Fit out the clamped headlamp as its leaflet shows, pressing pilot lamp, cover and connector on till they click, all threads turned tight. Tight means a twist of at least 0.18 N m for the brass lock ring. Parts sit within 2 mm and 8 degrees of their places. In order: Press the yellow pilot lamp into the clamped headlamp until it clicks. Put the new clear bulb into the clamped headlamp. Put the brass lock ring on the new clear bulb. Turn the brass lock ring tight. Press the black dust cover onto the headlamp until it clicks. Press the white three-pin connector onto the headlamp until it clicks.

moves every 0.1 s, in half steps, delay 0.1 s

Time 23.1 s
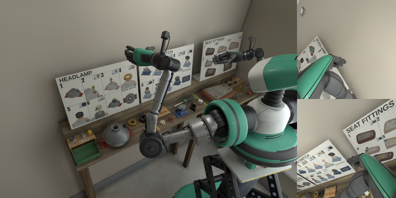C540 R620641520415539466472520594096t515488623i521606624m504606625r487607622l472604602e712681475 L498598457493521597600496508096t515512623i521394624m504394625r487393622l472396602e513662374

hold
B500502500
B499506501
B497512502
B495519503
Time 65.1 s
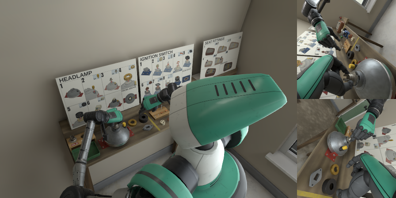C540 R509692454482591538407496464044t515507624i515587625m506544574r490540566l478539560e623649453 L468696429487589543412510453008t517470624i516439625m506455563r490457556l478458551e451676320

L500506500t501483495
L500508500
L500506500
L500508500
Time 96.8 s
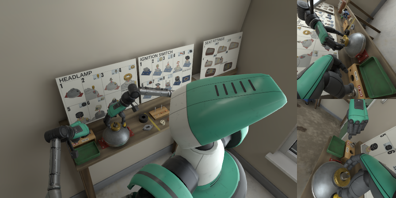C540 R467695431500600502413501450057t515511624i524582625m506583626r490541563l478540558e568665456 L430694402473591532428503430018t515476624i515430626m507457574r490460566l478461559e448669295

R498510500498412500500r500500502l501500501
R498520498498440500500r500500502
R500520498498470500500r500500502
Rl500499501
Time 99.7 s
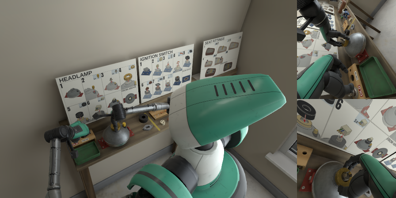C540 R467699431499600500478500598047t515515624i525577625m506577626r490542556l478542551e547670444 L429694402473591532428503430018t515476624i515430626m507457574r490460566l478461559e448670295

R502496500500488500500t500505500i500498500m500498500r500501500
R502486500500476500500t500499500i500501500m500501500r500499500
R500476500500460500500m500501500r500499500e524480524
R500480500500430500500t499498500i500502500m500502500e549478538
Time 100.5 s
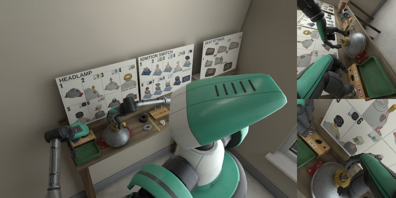C540 R467696431500600501416500554055t515511624i525582626m506581626r490541557l478541553e565666455 L430694402473591532428503430018t515476624i515430626m507457574r490460566l478461559e448670295

R500498500498384500500l500499503
R500500502498386502500r500501504l500500503
R500498502498386502500l500500502
R500500500498386500500
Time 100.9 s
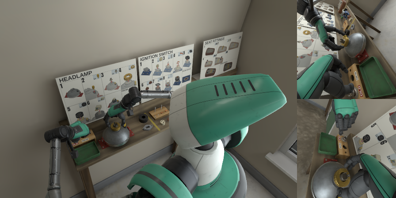C540 R467696431500600502402500478058t515510624i524583626m506583626r490541563l478540557e570665457 L429694402473591532428503430018t515476624i515430626m507457574r490460566l478461559e448669295

R498500500498388500500r500500502
R498512498496412500500l501500501 L500500500
R500520498496442500500r500499501
R502518500498470500500
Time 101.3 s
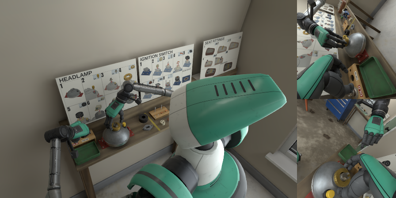C540 R467697431499600500438500422058t515510624i524583626m506583626r490541565l479540559e561665454 L429694402473591532428503430018t515476624i515430626m507457574r490460566l478461559e448669295

Rl500499501
R502500500
hold
hold
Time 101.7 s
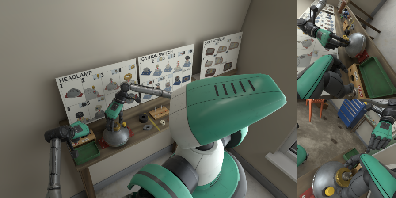C540 R467699431499600500445499417058t515510624i524583626m506583626r490540566l479539560e560666453 L430694402473591532428503430018t515476624i515430626m507457574r490460566l478461559e448669295

R500500500502506500500t500505500i500495500m500494500
R500500500500510500500
R500500500500516500500
R500498500500520500500t500504500i500495500m500499500e517496509
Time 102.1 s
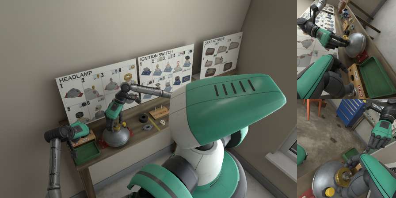C540 R467699431499600500441500419050t515514624i524579626m506579626r490540566l478539560e561666454 L429694402473591532428503430018t515476624i515430626m507457574r490460566l478461559e448669295

R500500502500534500500t500504500i500495500m500500499
R500500502500550500500t500501500i500499500m500497499
R502500502500576500500t500505499i499497499m500494498r500500499l501500499
R502500500500596500500t500510499i499495499m500492499r500500497l501500497
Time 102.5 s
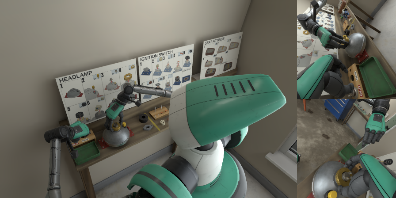C540 R467699431500600500425500434049t515515625i524578626m506580625r490540566l478539560e565665455 L429694402473591532428503430018t515476624i515430626m507457574r490460566l478461559e448670295

R502500500500608500500t500512498i499493499m500492498
R500500500500612500500i499492499m500491498r500500497
R500500500500614500500r500500497l501501497
R500500500502616500500
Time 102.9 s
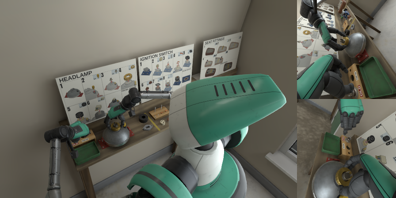C540 R467699430500600500400500508047t515516624i524578625m507579625r490540563l479539557e570666457 L429694402473591532428503430018t515476624i515430626m507457574r490460566l478461559e448670295

R500500500502618500500t501512498r500500497
R500500502502618500500r500500497l500500498e419508463
R500500502500618500500
R500498500500614500500m499492499r500501497l500500498
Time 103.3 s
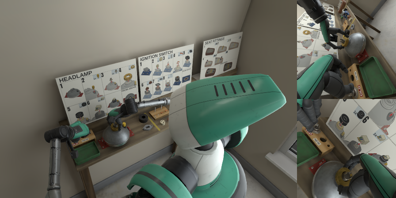C540 R467699431499600499437500578047t516516624i524577625m507577625r490540559l479540554e555668450 L429694402473591532428503430018t515476624i515430626m507457574r490460566l478461559e448669295

R500498500502580498500
R500498500502538498500
Rt500513498i499494499r499501499l500501499
hold
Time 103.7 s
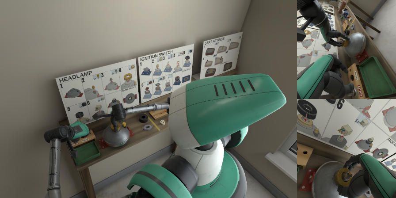C540 R467699431499600500479500598047t516515624i524576625m506577625r490541557l479540552e547670444 L429694402473591532428503430018t515476624i515430626m507457574r490460566l478461559e448669295

hold
R502498500500492500500t500508499i500497499m500496499r500501500
R502496500500486500500t500501500i500499500m500499500r501500500
R502486500500474500500t500499500i500501500m500501500
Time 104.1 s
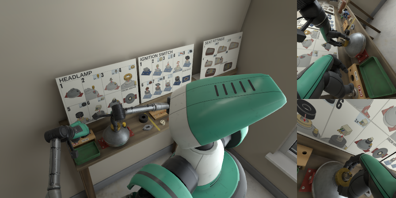C540 R467699431499600500476500597047t516515624i524577625m506577625r490542557l478541551e548670445 L429694402473591532428503430018t515476624i515430626m507457574r490460566l478461559e448669295

R500476500500460500500t499499500i500501500m500502500r500499500l500499500e524482526
R500480500500430500500t499498500i500502500m500502500e549480540
R502492500500404500500t499498500i500504500m500504500r500500501l500499501e574484548
R504498500498388500500t499497500i500505500m500505500r500499502l501499503e586490545
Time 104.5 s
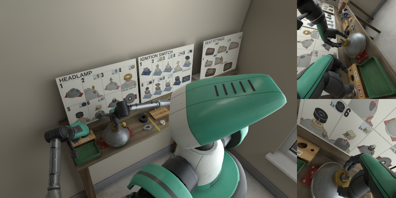C540 R467696431500600500443500582051t516513624i524579625m506579626r490541557l478540551e557667451 L429694402473591532428503430018t515476624i515430626m507457574r490460566l478461559e448669295

R502500500498386500500r500500505
R502500500498384500500m500502500r500499504l501500506
R500500500498384502500r500500503
R500500500498386502500r500500502l500500503
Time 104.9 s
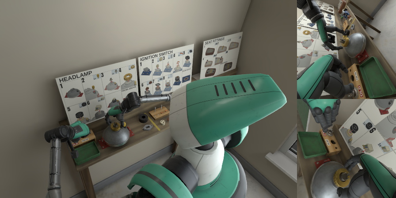C540 R467696431501600501402501517058t515510624i524583625m506583626r490540561l479539556e569665457 L430694402473591532428503430018t515476624i515430626m507457574r490460566l478461559e448670295

R500500500498386502500r500500502l500500502
R500498500498384502500r500500502
R500500500498388500500r500500502
R500510498496412500500r500500502l500500501
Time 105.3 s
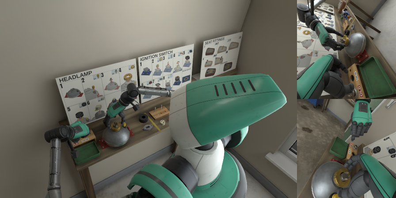C540 R467696431499600502418501442058t515510624i524583625m506583626r491540564l479539559e565665456 L430694402473591532428503430018t515476624i515430626m507457574r490460566l478461559e448669295

R500520498496442500500
R500518500498472500500
R500508500500490500500
hold
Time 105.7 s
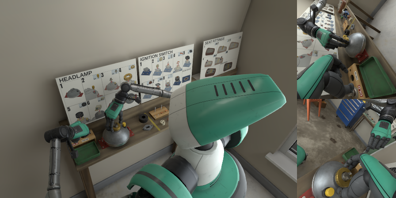C540 R467699431499600500444500417058t515510624i524583625m506583626r491540565l479539560e560666453 L429694402473591532428503430018t515476624i515430626m507457574r490460566l478461559e448669295

hold
hold
R500500500500504500500t500506500i500495500m500495500
R500498500500510500500
R502498500500516500500i500495500m500495500e515496507
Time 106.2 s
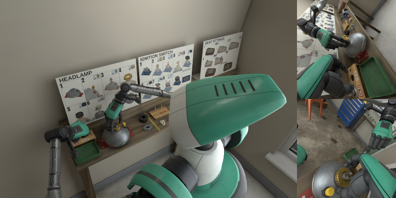C540 R467699431499600500444500417056t515511624i524582625m506583626r491540565l479539560e560666453 L429694402473591532428503430018t515476624i515430626m507457574r490460566l478461559e448669295

R502498500500520500500t500504500i500499500m500494499
R502500500500534500500t500502500i500499500m500498499
R500500500500550500500t501506500i499496500m500496499r500501499l500500498
R500500500500576500500t501512499i499494500m500495499r500500497l501500497
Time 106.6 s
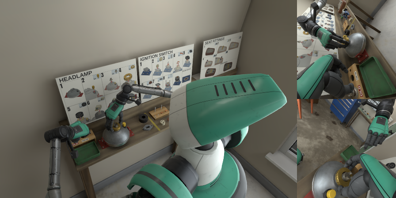C540 R467699431500600500428500430049t515515624i524579625m506579625r491540565l479539560e565665455 L429694402473591532428503430018t515476624i515430626m507457574r490460566l478461559e448669295

R500500500500596500500t501512498m500494498
R502500500500608500500t501513498i499492499m500492499r499500497l501501497
R500502500500612500500r499500497
R498502500500614500500l500500498
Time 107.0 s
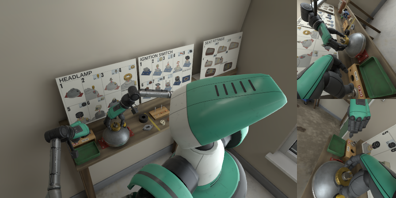C540 R467699431500600500401500489046t515517624i524578626m506579625r490540562l479540556e571666457 L430694402473591532428503430018t515476624i515430626m507457574r490460566l478461559e448669295

R498500500500616500500t500512498r500500497l500500498
R500500500500618500500e434508475
R500500500502618500500t500513498r500501497l500501498
R498500500502618498500
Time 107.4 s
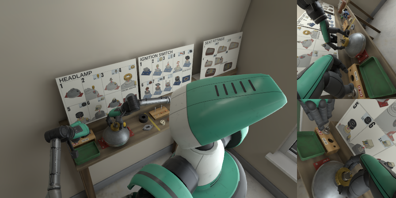C540 R467699431499600499423500563046t515516624i524578625m506577626r490540559l479540554e560668453 L430694402473591532428503430018t515476624i515430626m507457574r490460566l478461559e448670295

R498500500500614498500
R500498500502582498500i499494499m500494498r500501499l500501498
R502498500502538498500
hold
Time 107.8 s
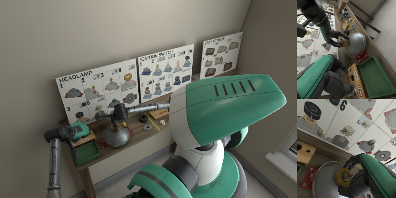C540 R467699431499600500477500597047t514515624i524577625m506577625r490541557l478541552e547670444 L429694402473591532428503430018t515476624i515430626m507457574r490460566l478461559e448670295

Rt502514498r500501499
hold
R500498500500498498500t501509499i500496499m500497499
R500498500500494500500t500501500i500499500m500499500r500500501e504492506
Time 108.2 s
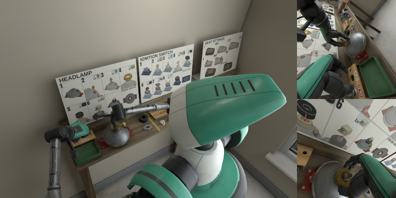C540 R467699431499600500478500598047t515515624i524577625m506577625r490542556l478542551e547670444 L429694402473591532428503430018t515476624i515430626m507457574r490460566l478461559e448670295

R500494500500484500500t499499500i500501500m500501500r500499501e511488513
R500482500500472500500t499498500i500502500m500501500
R502478500500452500500t499498500i500502500m500502500
R502484500500422500500t500498500i500503500m500503500
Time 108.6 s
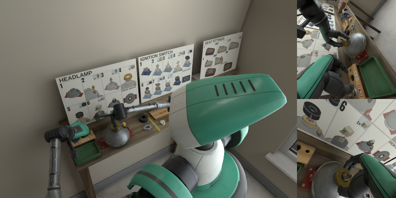C540 R467697431500600500465500594050t514513624i524579625m506579625r490541557l478542551e551668448 L430694402473591532428503430018t515476624i515430626m507457574r490460566l478461559e448669295

R502496500500398500500t500497500i500504500m500504500r500500502l500499502
R502500500500388500500r500498503l500499503e584488543
R502500500498386500500r500499506l501497504
R502498500498384500500l501499505
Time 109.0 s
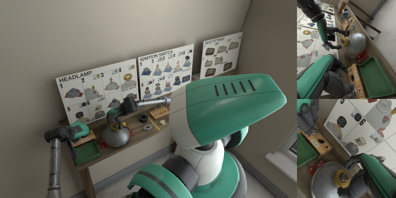C540 R467696431500600501418500558056t514511624i524582625m506582625r490541559l478541553e562666454 L430694402473591532428503430018t515476624i515430626m507457574r490460566l478461559e448669295

R502500500498384500500t501500500r500500503
R500498502498384502500r500500502l500500503
R500500502498386502500r500500502
R500498502498386502500l500500502
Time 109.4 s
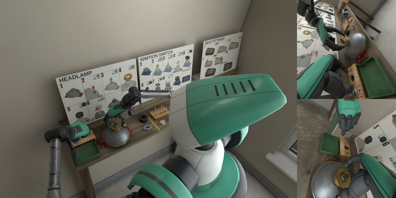C540 R467696431500600502404501472057t515511624i524583625m506583625r490540564l479539558e569664457 L430694402473591532428503430018t515476624i515430626m507457574r490460566l478461559e448669295

R500504500496396500500r500500502
R498514498496420500500
R500522498498450500500
R502514498500476500500
